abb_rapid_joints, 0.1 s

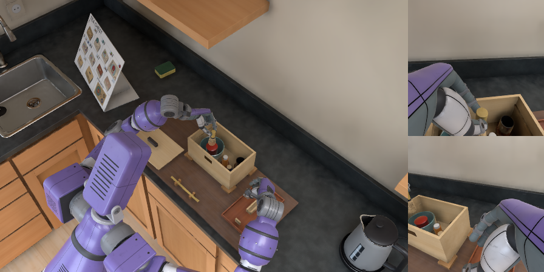R joints 119 67 -60 90 110 -73 27, 544 -257 235, -10 58 -81, 98 18 0, 34, tips 15 22 125, 23 71 125, 7 72 125, -10 40 66. L joints 110 26 -43 89 60 -85 67, 633 36 238, 6 -58 -81, -99 -11 0, 4, tips 16 -34 124, 16 -61 126, 7 -45 65, -10 -42 57. Torso joints 382. Base. Camera -142 -720 1596, 43 44 -79, 72 -69 1
T_ROB_R: MoveAbsJ [119.3,66.9,-60.1,89.8,109.6,-73.4,27.4], vmax, fine, tool0;
T_ROB_R: g_MoveTo 34.3;
T_ROB_R: Set_thumb [14.7,22.1,124.6];
T_ROB_R: Set_index [23.3,71.2,125.4];
T_ROB_R: Set_middle [6.6,71.8,125.1];
T_ROB_R: Set_ring [-9.9,40.2,66.1];
T_ROB_L: MoveAbsJ [109.7,25.7,-42.5,88.7,59.7,-84.7,66.7], vmax, fine, tool0;
T_ROB_L: g_MoveTo 4.4;
T_ROB_L: Set_thumb [15.8,-33.6,124.1];
T_ROB_L: Set_index [15.7,-61.3,125.9];
T_ROB_L: Set_middle [6.7,-44.9,64.5];
T_ROB_L: Set_ring [-9.9,-42.3,57.3];
Set_torso [381.9];
Set_base [0.0,0.0,0.0];

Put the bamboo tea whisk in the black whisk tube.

T_ROB_R: MoveAbsJ [119.4,66.9,-60.0,89.8,109.6,-73.5,27.5], vmax, fine, tool0;
T_ROB_R: g_MoveTo 34.4;
T_ROB_R: Set_thumb [14.7,22.2,124.6];
T_ROB_R: Set_ring [-9.9,40.2,66.2];
T_ROB_L: MoveAbsJ [112.3,19.9,-47.4,86.0,50.6,-85.3,78.9], vmax, fine, tool0;
T_ROB_L: g_MoveTo 0.0;
T_ROB_L: Set_thumb [15.8,-40.6,121.1];
T_ROB_L: Set_index [16.7,-52.3,122.9];
T_ROB_L: Set_middle [6.7,-44.9,64.4];
T_ROB_L: Set_ring [-9.9,-43.3,56.4];
Set_torso [381.0];
